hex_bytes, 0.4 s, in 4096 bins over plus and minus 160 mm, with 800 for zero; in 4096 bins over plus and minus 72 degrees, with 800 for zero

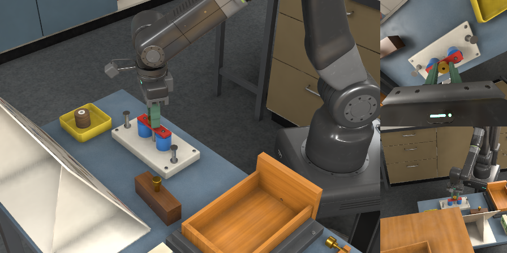R -77 700 916, 0 100 0, -29 0 96, 25. Camera 1641, 1 62 78, 100 -1 0

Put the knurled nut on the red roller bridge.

8027FA8027FF8007DAA2D
